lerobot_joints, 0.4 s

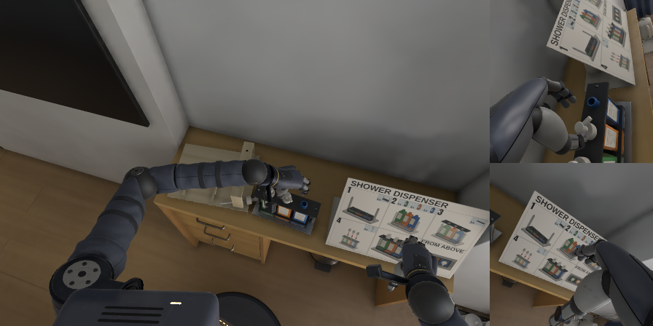R joints 81 91 -87 133 -121 59 -130, 430 -350 1142, 0 0 -100, 100 0 0, 96, tips 15 -12 123, 21 106 124, 4 106 125, -13 107 122, -28 104 102. L joints 59 24 -74 92 52 -53 15, 551 -31 1025, 4 -5 -100, -62 78 -6, 51, tips 16 -14 124, 24 -80 125, 6 -80 125, -10 -41 66, -21 -39 60. Torso joints 863. Base. Camera 157 -108 1995, 40 24 -89, 42 -90 -6
{"right_j1.pos": 80.8, "right_j2.pos": 91.5, "right_j3.pos": -86.6, "right_j4.pos": 133.1, "right_j5.pos": -121.5, "right_j6.pos": 59.4, "right_j7.pos": -129.6, "right_grip.pos": 100, "right_thumb_x.pos": 15.0, "right_thumb_y.pos": -12.0, "right_thumb_z.pos": 123.1, "right_index_x.pos": 21.1, "right_index_y.pos": 105.7, "right_index_z.pos": 124.2, "right_middle_x.pos": 4.0, "right_middle_y.pos": 106.3, "right_middle_z.pos": 125.3, "right_ring_x.pos": -12.5, "right_ring_y.pos": 106.7, "right_ring_z.pos": 121.6, "right_little_x.pos": -28.1, "right_little_y.pos": 104.4, "right_little_z.pos": 102.2, "left_j1.pos": 58.5, "left_j2.pos": 23.8, "left_j3.pos": -73.9, "left_j4.pos": 92.4, "left_j5.pos": 51.7, "left_j6.pos": -53.5, "left_j7.pos": 15.2, "left_grip.pos": 53, "left_thumb_x.pos": 15.8, "left_thumb_y.pos": -14.0, "left_thumb_z.pos": 124.0, "left_index_x.pos": 23.7, "left_index_y.pos": -80.0, "left_index_z.pos": 125.2, "left_middle_x.pos": 5.9, "left_middle_y.pos": -80.5, "left_middle_z.pos": 125.5, "left_ring_x.pos": -9.6, "left_ring_y.pos": -40.7, "left_ring_z.pos": 65.7, "left_little_x.pos": -20.9, "left_little_y.pos": -38.7, "left_little_z.pos": 59.9, "t1.pos": 862.9, "forward.pos": 0.0, "left.pos": 0.0, "turn_left.pos": 0.0}

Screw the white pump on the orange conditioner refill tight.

{"right_j1.pos": 80.8, "right_j2.pos": 91.5, "right_j3.pos": -86.6, "right_j4.pos": 133.1, "right_j5.pos": -121.5, "right_j6.pos": 59.5, "right_j7.pos": -129.6, "right_grip.pos": 100, "right_thumb_x.pos": 14.9, "right_thumb_y.pos": -12.0, "right_thumb_z.pos": 123.1, "right_index_x.pos": 21.1, "right_index_y.pos": 105.6, "right_index_z.pos": 124.3, "right_middle_x.pos": 3.9, "right_middle_y.pos": 106.3, "right_middle_z.pos": 125.3, "right_ring_x.pos": -12.6, "right_ring_y.pos": 106.7, "right_ring_z.pos": 121.6, "right_little_x.pos": -28.2, "right_little_y.pos": 104.3, "right_little_z.pos": 102.2, "left_j1.pos": 59.6, "left_j2.pos": 23.9, "left_j3.pos": -74.4, "left_j4.pos": 92.1, "left_j5.pos": 53.5, "left_j6.pos": -56.9, "left_j7.pos": 15.1, "left_grip.pos": 55, "left_thumb_x.pos": 14.8, "left_thumb_y.pos": -13.0, "left_thumb_z.pos": 124.0, "left_index_x.pos": 23.7, "left_index_y.pos": -79.7, "left_index_z.pos": 125.1, "left_middle_x.pos": 5.8, "left_middle_y.pos": -80.6, "left_middle_z.pos": 125.5, "left_ring_x.pos": -9.6, "left_ring_y.pos": -40.7, "left_ring_z.pos": 65.6, "left_little_x.pos": -20.6, "left_little_y.pos": -38.7, "left_little_z.pos": 60.0, "t1.pos": 862.9, "forward.pos": 0.1, "left.pos": 0.0, "turn_left.pos": 0.0}
